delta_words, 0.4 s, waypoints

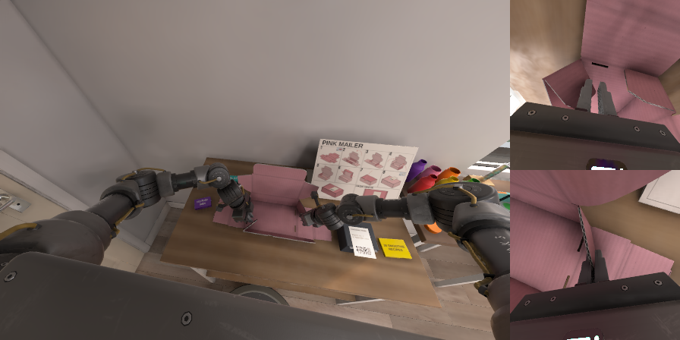R 229 750 356, -20 88 43, 91 0 41, 3. L -21 718 328, 34 94 -5, 15 0 99, 12. Base. Camera 768, 0 76 65, 100 0 0

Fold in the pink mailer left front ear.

R right 1 down 14 near 3 tipnear 1 ccw 1 tipleft 4 close 2 L left 104 up 21 tipaway 2 tipleft 2 B500500500
